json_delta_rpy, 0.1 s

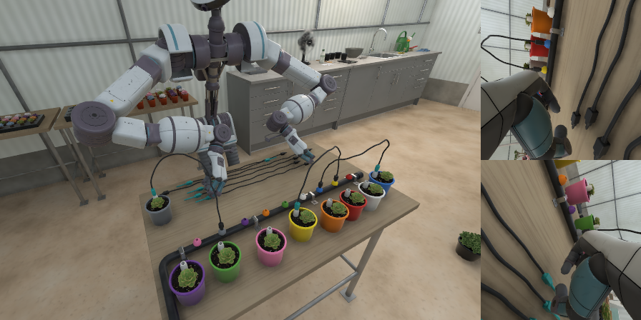R 465 -250 37, -1 -62 -79, 100 -1 -1, 10, tips 24 36 133, 26 80 136, 9 54 93. L 474 298 39, 15 69 -71, -97 22 1, 14, tips 24 -34 133, 26 -83 135, 8 -55 93. Base. Camera 1145 -427 637, -75 37 -54, 46 89 -3

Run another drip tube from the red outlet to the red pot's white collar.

{"right": {"position": {"x": -0.7, "y": 1.1, "z": -5.9}}, "left": {"position": {"x": 0.1, "y": 0.5, "z": -6.2}}}
